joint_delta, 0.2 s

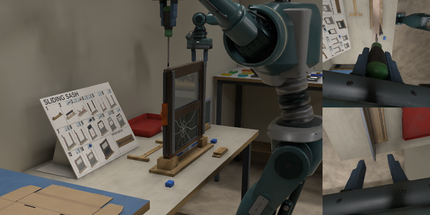R joints 106 64 -107 81 97 -90 -76, 489 -440 314, -1 -1 -100, 100 3 -1, 44. L joints 140 35 -106 103 132 -96 -38, 367 132 521, 0 0 -100, -98 22 0, 29. Torso joints 432. Base. Camera -308 1478 558, 45 -87 -21, -89 -46 0

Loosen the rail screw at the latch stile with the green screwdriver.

R499499500498500500500500 L532492451506515529790471 B500500500
